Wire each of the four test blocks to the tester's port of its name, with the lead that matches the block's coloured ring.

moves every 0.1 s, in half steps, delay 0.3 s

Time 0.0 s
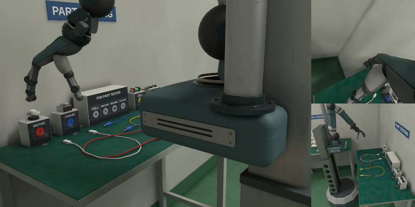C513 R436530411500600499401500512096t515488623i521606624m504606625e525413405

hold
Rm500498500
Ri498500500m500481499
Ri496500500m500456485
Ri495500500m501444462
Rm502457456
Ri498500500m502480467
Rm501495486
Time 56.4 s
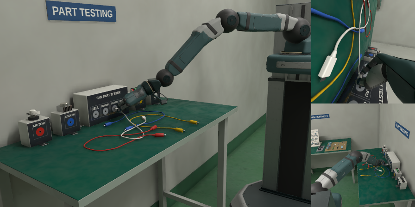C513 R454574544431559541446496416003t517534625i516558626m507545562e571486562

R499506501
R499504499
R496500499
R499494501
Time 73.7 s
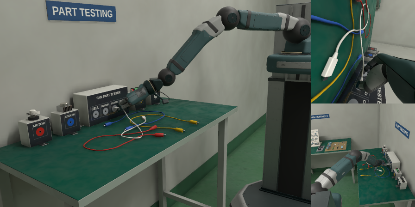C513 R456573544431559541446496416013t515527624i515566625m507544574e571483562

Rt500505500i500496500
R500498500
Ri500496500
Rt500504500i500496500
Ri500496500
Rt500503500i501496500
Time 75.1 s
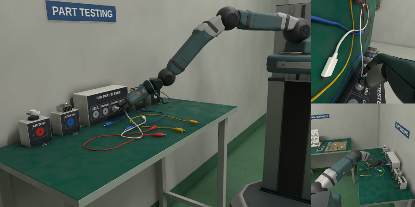C513 R456573544431559541446496416000t515538625i516555626m507544574e571483562

R499500501t504533483i507466481m500500497
R496500504m500500497
R493500504m500500497
R492500506m500500497
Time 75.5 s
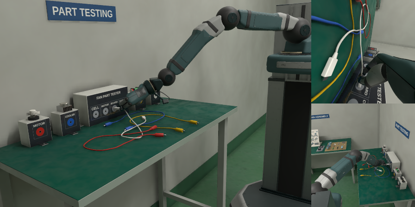C513 R456573544431559541446496416000t516539624i516552625m507544571e571483562

R490502507m500500497
R487502507
R487500510500502500500m500500497
R487498510
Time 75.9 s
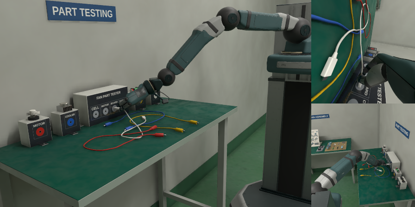C513 R456574544431559541446496416000t516540624i517552626m507544568e571484562

R486498511m500500497
R489494509i506472483m500501498
R489494506t499526486m500501498
R489494509
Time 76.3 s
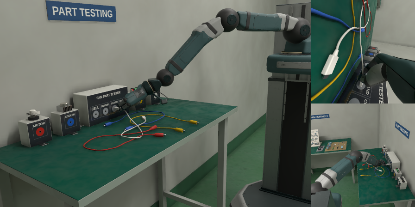C513 R454574545431560542446496416000t520545622i517549625m507544565e571485563

R490494510
R489492509
R489492509
hold
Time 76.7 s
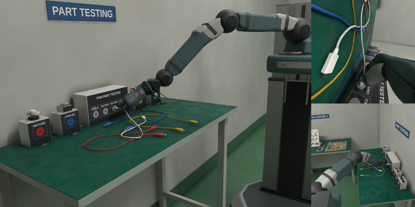C513 R454575546431560542446497416000t524545622i517549624m507545563e571486563

hold
R496494504t497523488i506474485
R503494500t494510495i502487493m500499504
R507496496t492491501i500507500m500499509
R513498493499498501500t490481502i496516500m499500508
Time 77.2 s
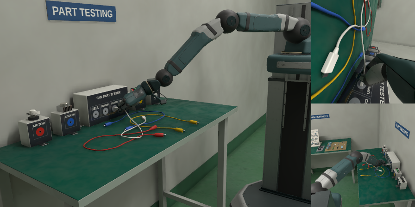C513 R454575546431559542446496416000t524546622i517549624m507545563e571486563

R510502493i491515500m499500506
R504502493t496487501m500500504
Rt499495500
Rt500498500
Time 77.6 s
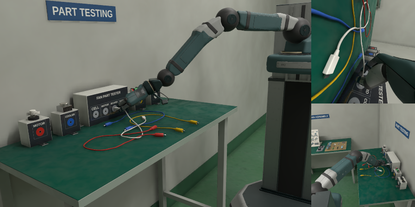C513 R456574545431559541446495416007t516531624i517563625m506544571e571484562

R501500501i499501500
hold
R500500503
hold
R500496500
